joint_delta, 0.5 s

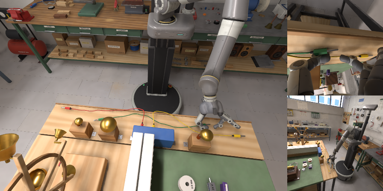R joints -43 60 -19 107 151 24 141, 644 279 15, 52 22 -83, -14 98 17, 25, tips 0 -26 158, 30 124 157, 0 23 160, -30 125 157. Torso joints 909. Base. Camera 999 -61 760, -60 -6 -80, -8 100 -1

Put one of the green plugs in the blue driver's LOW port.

R534457519537420520463501t500499500i500500500m500500500r500499500 B500500500
